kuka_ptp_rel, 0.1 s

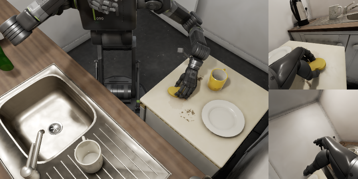R joints 99 24 -50 137 -142 78 -45, 311 75 1393, 19 97 -17, 92 -12 37, 96, tips 15 -12 123, 21 106 124, 4 106 125, -13 107 122, -28 104 102. L joints -23 46 26 119 75 -57 5, 363 353 895, 11 -44 -89, -99 4 -15, 39, tips 17 -18 124, 21 -71 126, 5 -73 125, -12 -75 122, -28 -90 109. Torso joints 315. Camera 1062 135 1896, -58 0 -82, 0 100 0

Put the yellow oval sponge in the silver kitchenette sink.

L: PTP_REL {A1 1.33, A2 0.79, A3 -0.59, A4 -1.89, A5 0.90, A6 -0.05, A7 -0.88}
L: GRIP(35.3)
